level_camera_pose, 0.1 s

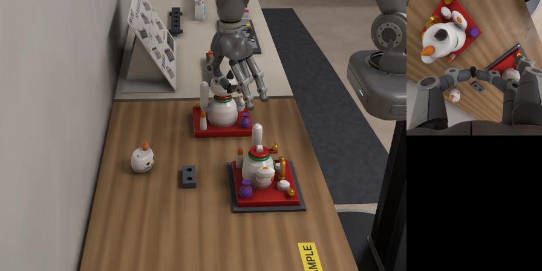R 75 719 1350, 2 100 -1, 73 -2 -68, 8, tips 0 -18 158, 30 96 176, 0 13 160, -30 94 177. Base. Camera 904, 0 54 84, 100 0 0
R519680587502600499573498432008t500500500i500500500m500500500r500500500 B500500500

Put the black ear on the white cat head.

R507683579501600499578498437000t500508496i500499501m500488494r500501500
